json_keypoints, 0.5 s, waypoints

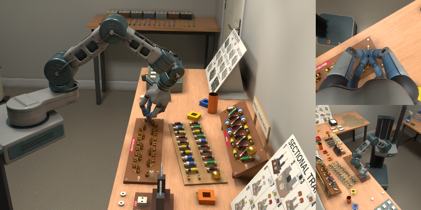R 500 -226 56, -6 45 -89, 78 -54 -32, 6, tips 0 -12 158, 12 0 158, 0 13 158, -13 0 157. Base. Camera -587 -1161 794, 70 57 -44, 64 -77 1
{"arm": {"points": [507.2, -279.9, 163.5, 490.0, -219.2, 60.6, 510.2, -233.1, 52.3], "thumb": [0.0, -12.3, 157.8], "index": [12.4, 0.0, 157.9], "middle": [0.0, 12.6, 157.7], "ring": [-12.7, 0.0, 157.5]}, "base": [0.0, 0.0, 0.000]}

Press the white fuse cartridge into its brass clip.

{"arm": {"points": [507.1, -278.2, 150.4, 490.6, -218.0, 47.2, 509.4, -230.9, 39.4], "thumb": [0.0, -11.7, 157.5], "index": [11.2, 0.0, 157.6], "middle": [0.0, 11.5, 157.4], "ring": [-11.7, 0.0, 157.3]}, "base": [-0.1, 0.0, 0.000]}
